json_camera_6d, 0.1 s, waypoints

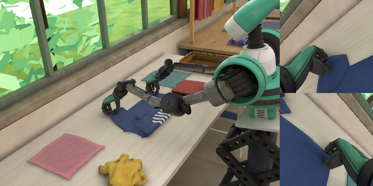R 82 6 1903, 7 89 45, -84 -19 51, 18, tips 16 34 122, 21 65 124, 4 68 124, -12 67 122, -27 69 110. L -145 106 1739, 6 89 46, 84 21 -50, 19, tips 16 -33 122, 21 -66 124, 4 -69 124, -13 -68 122, -28 -70 109. Base. Camera 880, -7 -89 -45
{"right": {"position": [0.082, 0.006, 1.903], "rotation": [-0.536, 0.420, -0.732, -0.841, -0.189, 0.507], "gripper": 0.018, "thumb": [0.016, 0.034, 0.122], "index": [0.021, 0.065, 0.124], "middle": [0.004, 0.068, 0.124], "ring": [-0.012, 0.067, 0.122], "little": [-0.027, 0.069, 0.110]}, "left": {"position": [-0.145, 0.106, 1.739], "rotation": [0.539, -0.417, 0.731, 0.840, 0.206, -0.502], "gripper": 0.019, "thumb": [0.016, -0.033, 0.122], "index": [0.021, -0.066, 0.124], "middle": [0.004, -0.069, 0.124], "ring": [-0.013, -0.068, 0.122], "little": [-0.028, -0.070, 0.109]}, "base": [0.000, 0.000, 0.000]}

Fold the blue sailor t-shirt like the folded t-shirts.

{"right": {"position": [0.086, 0.009, 1.901], "rotation": [-0.536, 0.420, -0.732, -0.841, -0.188, 0.508], "gripper": 0.000, "thumb": [0.018, 0.052, 0.115], "index": [0.020, 0.052, 0.121], "middle": [0.004, 0.060, 0.122], "ring": [-0.012, 0.062, 0.122], "little": [-0.027, 0.063, 0.110]}, "left": {"position": [-0.141, 0.108, 1.737], "rotation": [0.535, -0.422, 0.731, 0.843, 0.206, -0.498], "gripper": 0.000, "thumb": [0.017, -0.053, 0.115], "index": [0.020, -0.052, 0.121], "middle": [0.004, -0.059, 0.123], "ring": [-0.013, -0.061, 0.122], "little": [-0.027, -0.063, 0.109]}, "base": [0.000, 0.000, 0.001]}
